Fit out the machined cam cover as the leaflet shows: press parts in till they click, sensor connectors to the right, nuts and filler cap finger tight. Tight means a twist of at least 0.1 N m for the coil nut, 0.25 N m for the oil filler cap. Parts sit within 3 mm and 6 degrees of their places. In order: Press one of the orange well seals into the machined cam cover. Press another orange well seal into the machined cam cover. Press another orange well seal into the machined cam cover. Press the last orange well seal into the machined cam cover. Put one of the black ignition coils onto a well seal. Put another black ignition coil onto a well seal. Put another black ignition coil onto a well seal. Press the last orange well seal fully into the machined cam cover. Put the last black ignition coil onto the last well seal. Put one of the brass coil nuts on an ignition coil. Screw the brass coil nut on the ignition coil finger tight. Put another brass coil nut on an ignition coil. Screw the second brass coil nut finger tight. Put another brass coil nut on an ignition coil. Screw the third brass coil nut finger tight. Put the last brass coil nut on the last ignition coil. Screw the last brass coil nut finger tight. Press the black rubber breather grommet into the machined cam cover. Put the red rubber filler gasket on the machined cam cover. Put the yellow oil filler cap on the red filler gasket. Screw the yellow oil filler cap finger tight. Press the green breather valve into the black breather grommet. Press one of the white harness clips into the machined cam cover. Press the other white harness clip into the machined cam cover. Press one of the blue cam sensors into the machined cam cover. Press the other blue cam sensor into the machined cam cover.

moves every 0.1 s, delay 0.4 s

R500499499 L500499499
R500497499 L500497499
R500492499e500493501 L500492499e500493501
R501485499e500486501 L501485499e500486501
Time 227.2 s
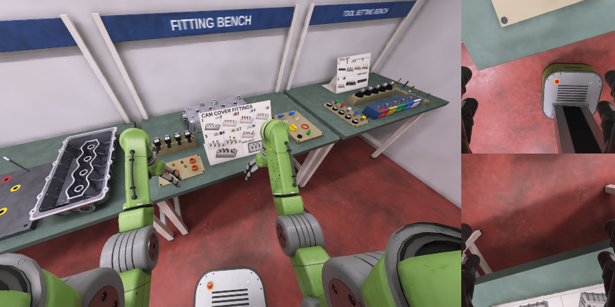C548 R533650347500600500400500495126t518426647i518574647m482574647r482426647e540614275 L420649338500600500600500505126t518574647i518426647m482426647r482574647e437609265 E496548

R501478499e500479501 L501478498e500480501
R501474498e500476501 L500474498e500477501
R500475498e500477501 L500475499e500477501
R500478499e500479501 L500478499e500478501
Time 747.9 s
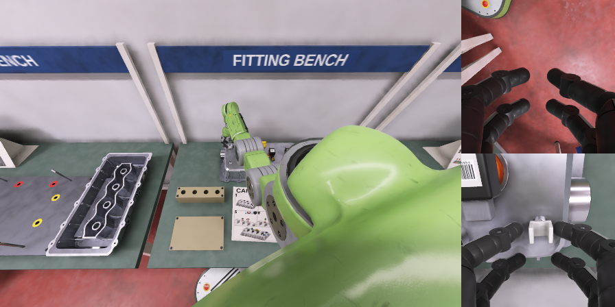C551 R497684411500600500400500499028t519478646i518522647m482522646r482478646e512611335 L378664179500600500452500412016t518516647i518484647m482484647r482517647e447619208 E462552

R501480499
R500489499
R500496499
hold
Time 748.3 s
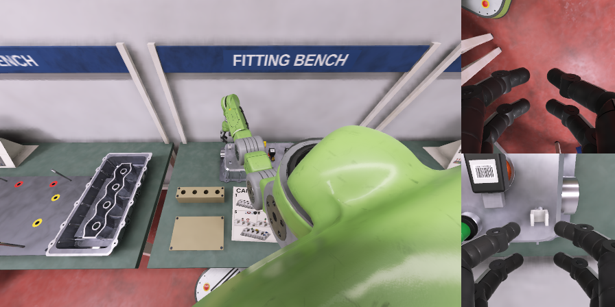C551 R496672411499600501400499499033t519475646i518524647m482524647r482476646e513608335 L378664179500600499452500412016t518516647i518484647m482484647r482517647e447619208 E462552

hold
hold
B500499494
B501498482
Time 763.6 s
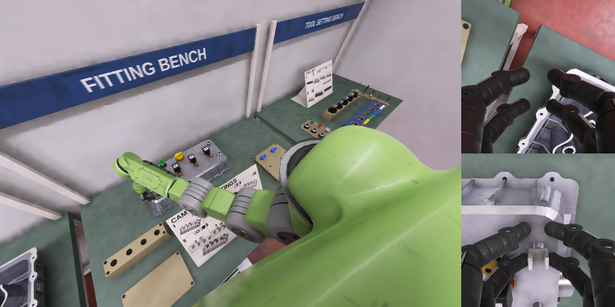C551 R401683329500600500423500437012t519486647i518514646m482516647r482484647e471617295 L378664179500600500452500412016t518516647i518484647m482484647r482517647e447619209 E462552

R502501499t500494500i500505500m500476487r500526486
Rt500489499i500510500m500482488r500521487
Rt500491500m500483489r500519488
Rm500484490r500517489
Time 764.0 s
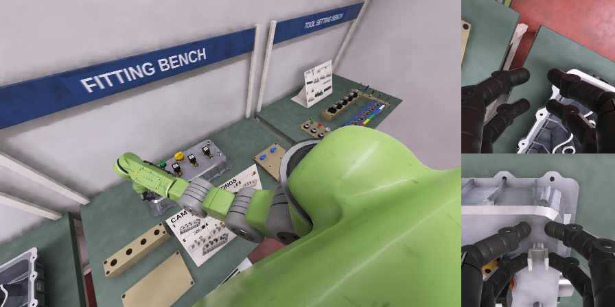C551 R401683330499600501423500437012t519486647i518514646m482515647r482484647e471617296 L378664179500600500452500412016t518516647i518484647m482484647r482517647e447619209 E462552

Rm500486492r500516491
R501498499500500500500m500487493r500515492
Rm500489495r500513494
Rm500490496r500512495
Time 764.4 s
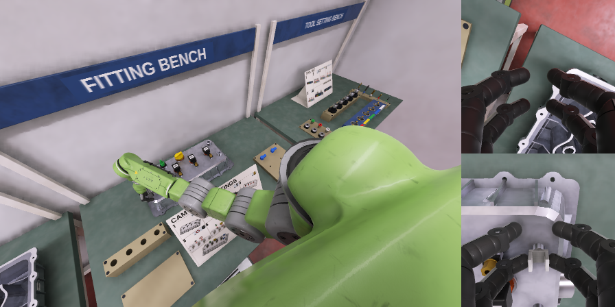C551 R402684329500600500423500437031t519476647i518523646m482516644r482484644e471617295 L378664179500600500452500412016t518516647i518484647m482484647r482517647e447619209 E462552

Rm500491497r500511496
Rm500493498r500510497
Rm500494499r500508498
Rt500498500i500502500m500497499r500505498
Rm500499500r500504499
Rm500501500r500502499
R502499500m500502501r500501500
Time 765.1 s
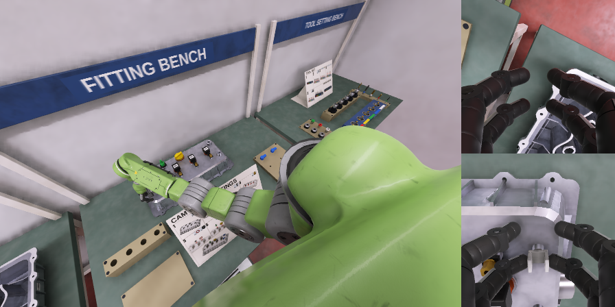C551 R402684329500600500423500437033t519476647i518524646m482517644r482483644e471617295 L378664179500600500452500412016t518516647i518484647m482484647r482517647e447619209 E462552

Rm500504501r500499500
Rm500505502r500498501
Rm500506502r500497501
Rm500505501r500495502
Rr500494501
Rm500502500r500495501
hold
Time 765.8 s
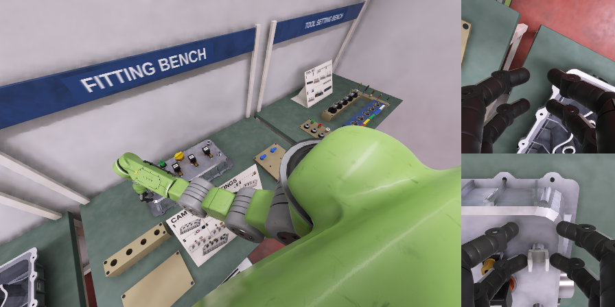C551 R402684329500600500423500437036t519474647i518526647m482521645r482481645e471617295 L378664179500600500452500412016t518516647i518484647m482484647r482517647e447619209 E462552

hold
R503500500
Rr500498500
Rr500497500
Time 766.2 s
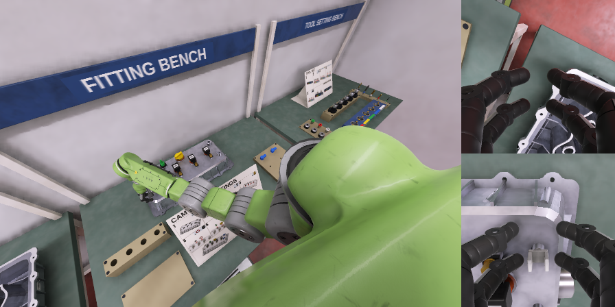C551 R402684329500600500423500437036t519474647i518526647m482526647r482475646e471617296 L378664179500600500452500412016t518516647i518484647m482484647r482517647e447619209 E462552

hold
R501498500t500498500i500502500m500503500r500494501
R502489500t500492500i500508500m500508500r500487501
R505480502t500490500i500510500m500510500r500483500
R515481507r500490500
R527487513r500498500
R538494519r500502500
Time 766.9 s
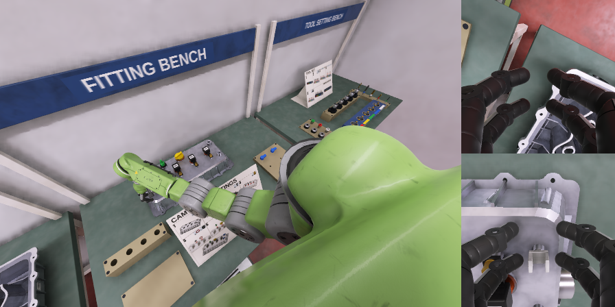C551 R402684329500600500423500437037t519473647i518526647m482526647r482475646e471617296 L378664179500600500452500412016t518516647i518484647m482484647r482517647e447619209 E462552

R545499522
R548501524500501499500
R549502525
R549502525e527504502
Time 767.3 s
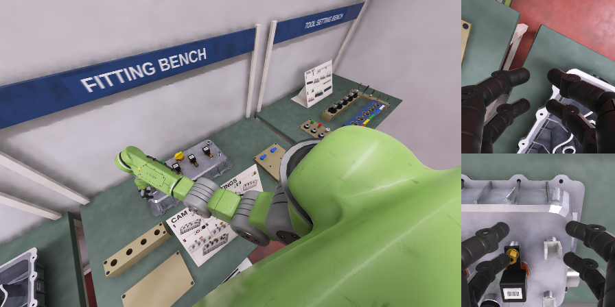C551 R408676332499600500423500437056t519464647i518536647m482535647r482461647e476618296 L378664179500600500452500412016t518516647i518484647m482484647r482517647e447619209 E462552

R548502524
R548502524
R548502524
R548502524500501499500
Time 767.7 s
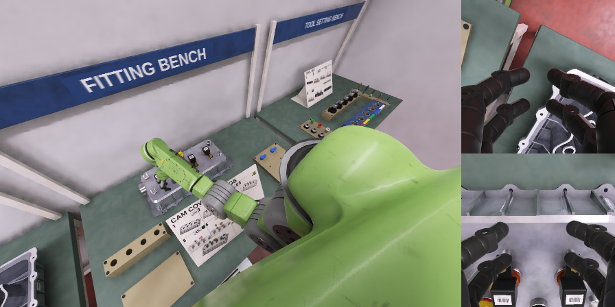C551 R428676342499600500422500437057t519464647i518536647m482536647r482463647e489623296 L378664179500600500452500412016t518516647i518484647m482484647r482517647e447619209 E462552

R548503524
R548503524
R548504524
R547504524
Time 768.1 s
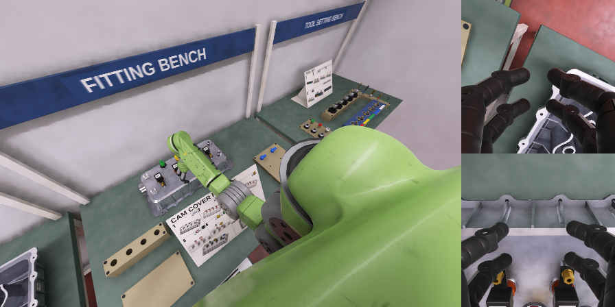C551 R448677353499600500422500437057t519464647i518536647m482536647r482463647e501625296 L378664179500600500452500412016t518516647i518484647m482484647r482517647e447619209 E462552

R547504524
R547505524
R547506523500501500500
R547506523
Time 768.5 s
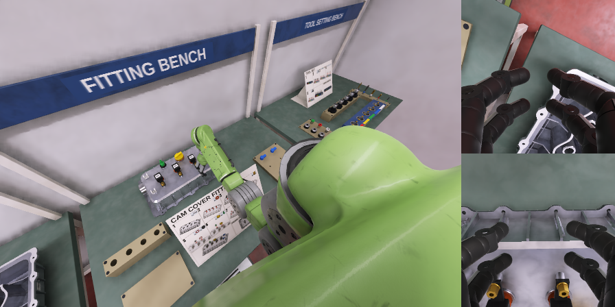C551 R469679363499600500422500438057t519464647i518536647m482536647r482463647e509626298 L378664179500600500452500412016t518516647i518484647m482484647r482517647e447619209 E462552

R547506523501501499500e512495512
R547507524
R547507523
R546507523
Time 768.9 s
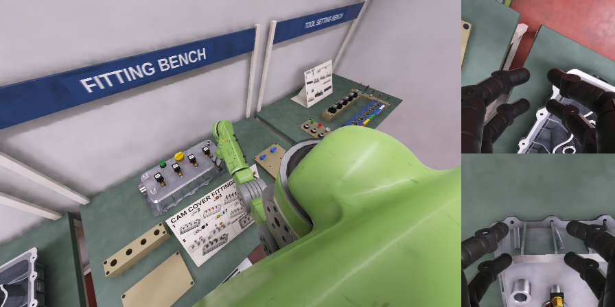C551 R490681374499600500421499438057t519464647i518536647m482536647r482463647e515627301 L378664179500600500452500412016t518516647i518484647m482484647r482517647e447619209 E462552

R546508523
R546509523
R546508523
R545508523
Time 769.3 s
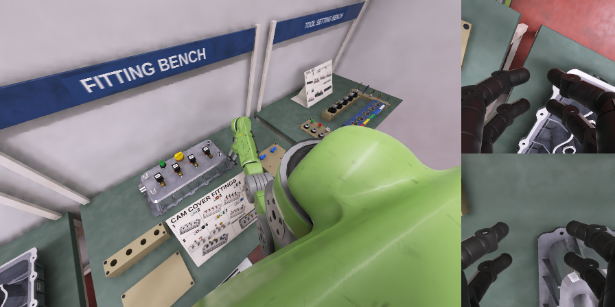C551 R511685384499600500421499439057t519464647i518536647m482536647r482463647e521625308 L378664179500600500452500412016t518516647i518484647m482484647r482517647e447619209 E462552

R542508521501501499500
R533506517
R523503512
R512501505
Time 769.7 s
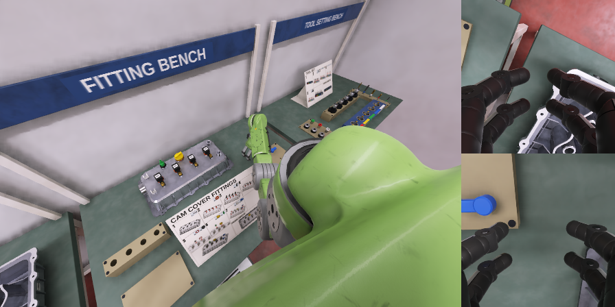C551 R532689394499600500421499439057t519464647i518536647m482536647r482463647e528622317 L378664179500600500452500412016t518516647i518484647m482484647r482517647e446619208 E462552

hold
hold
R499498499
R500499500
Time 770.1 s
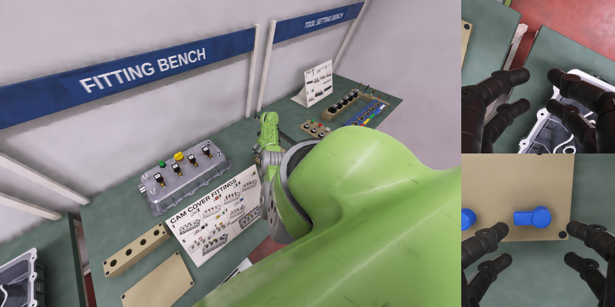C551 R547692402500600500420500440057t519464647i518536647m482536647r482463647e535618326 L378664179500600500452500412016t518516647i518484647m482484647r482517647e446619208 E462552

R499505500
R499512499
R499516498
R499516499
